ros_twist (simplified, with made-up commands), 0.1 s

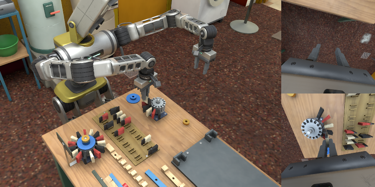R 367 105 132, 0 -1 -100, 10 -100 1, 8. L 441 420 186, 0 0 -100, -100 7 0, 50. Base. Camera 1052 -566 1010, -54 51 -67, 67 74 2

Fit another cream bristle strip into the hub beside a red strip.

right_twist: {linear: {x: -0.059, y: 0.064, z: -0.028}, angular: {x: 0.05, y: 0.04, z: 0.54}}
right_gripper: {position: 0.000}
left_twist: {linear: {x: 0.000, y: 0.000, z: 0.000}, angular: {x: 0.00, y: 0.00, z: 0.00}}
left_gripper: {position: 0.050}
cmd_vel: {linear: {x: 0.000, y: 0.000}, angular: {z: 0.00}}
